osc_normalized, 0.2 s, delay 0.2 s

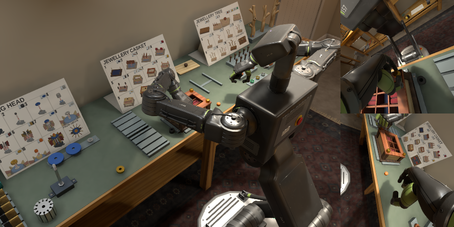R 371 -287 128, 2 0 -100, 66 75 1, 16, tips 17 25 107, 17 69 108, 7 43 74, -10 40 66, -22 39 60. L 417 87 81, 0 1 -100, 98 22 1, 8, tips 19 -31 107, 18 -62 108, 7 -45 62, -10 -43 56, -22 -42 51. Base. Camera -391 886 1125, 56 -50 -67, -67 -74 -1

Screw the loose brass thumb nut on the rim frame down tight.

[0.000, 0.000, 0.000, 0.000, 0.000, 0.000, 0.66, 0.000, 0.000, 0.000, 0.000, 0.000, 0.000, 0.000, 0.000, 0.000, 0.000, 0.000, 0.000, 0.000, 0.000, 0.000, -0.001, -0.002, 0.000, 0.003, -0.003, 0.006, 0.91, 0.005, 0.028, 0.016, -0.005, -0.028, 0.019, 0.000, 0.000, 0.000, 0.000, 0.000, 0.000, 0.000, 0.000, 0.000, 0.000, 0.000, 0.000]
